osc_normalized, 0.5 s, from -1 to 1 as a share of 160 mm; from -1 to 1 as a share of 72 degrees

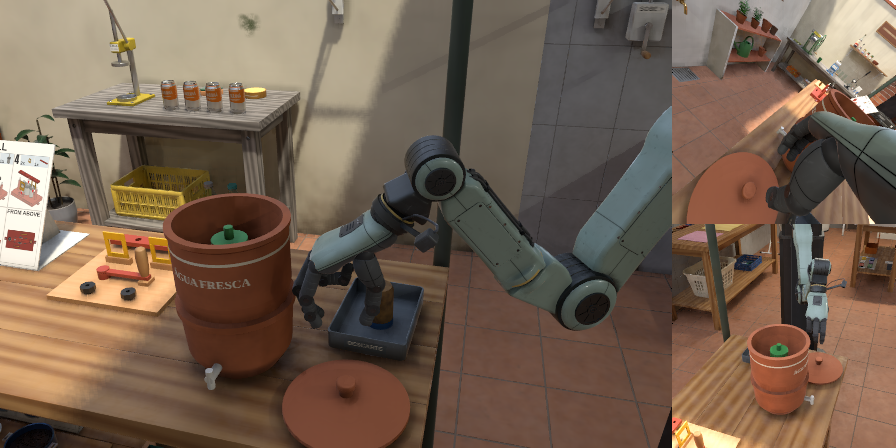R 653 92 186, 1 0 -100, 99 -11 1, 54, tips 20 20 148, 31 93 150, 8 92 150, -13 49 80. Camera 666 775 681, -1 -89 -45, -100 2 -1

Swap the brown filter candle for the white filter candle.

[-0.033, 0.028, -0.494, -0.002, 0.005, 0.000, 0.07, 0.000, 0.000, 0.000, 0.000, 0.000, 0.000, 0.000, 0.000, 0.000, 0.000, 0.000, 0.000]
